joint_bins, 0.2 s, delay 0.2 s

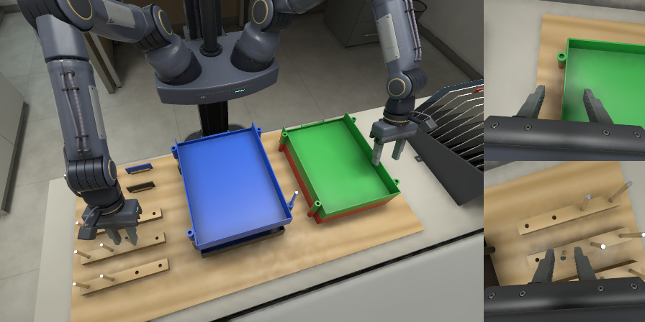R joints 13 47 -6 77 -22 32 9, 622 -369 93, 33 -6 -94, -20 -98 0, 30. L joints 19 39 -3 84 -14 27 -14, 600 392 127, 42 0 -91, 0 -100 0, 60. Torso joints 587. Base. Camera 861 -148 749, -50 17 -85, 28 96 3

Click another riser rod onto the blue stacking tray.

128 128 128 128 128 128 128 71 128 128 128 128 128 128 128 139 128 128 128 128
